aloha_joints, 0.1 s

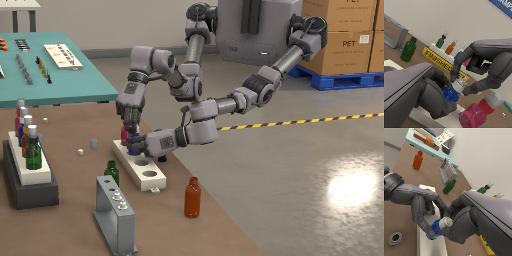R joints 47 -12 80 -7 -90 -3, 678 -168 121, 0 1 -100, 99 12 0, 19, tips 12 30 124, 22 65 125, 5 63 125, -12 41 57, -27 38 53. L joints 54 -19 39 56 -56 5, 679 -162 79, -26 -90 -34, -96 27 1, 32, tips 15 -24 124, 23 -71 125, 5 -71 125, -12 -43 56, -28 -40 51. Torso joints 388. Base. Camera 2256 665 787, -87 -35 -35, -39 92 5
[0.946, -0.333, 0.682, 0.978, -0.976, 0.092, 0.33, 0.015, -0.024, 0.124, 0.023, -0.071, 0.125, 0.005, -0.071, 0.125, -0.012, -0.043, 0.056, -0.028, -0.040, 0.051, 0.828, -0.209, 1.394, -0.127, -1.579, -0.058, 0.20, 0.012, 0.030, 0.124, 0.022, 0.065, 0.125, 0.005, 0.063, 0.125, -0.012, 0.041, 0.057, -0.027, 0.038, 0.053, 0.388, 0.000, 0.000, 0.000]

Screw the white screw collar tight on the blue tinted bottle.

[0.940, -0.334, 0.691, 0.976, -0.977, 0.091, 0.17, 0.023, -0.074, 0.097, 0.020, -0.041, 0.114, 0.005, -0.044, 0.112, -0.012, -0.043, 0.056, -0.027, -0.040, 0.051, 0.824, -0.266, 1.353, -0.340, -1.545, 0.157, 0.04, 0.023, 0.080, 0.092, 0.020, 0.037, 0.113, 0.005, 0.037, 0.110, -0.012, 0.042, 0.057, -0.027, 0.039, 0.052, 0.388, 0.000, 0.000, 0.000]
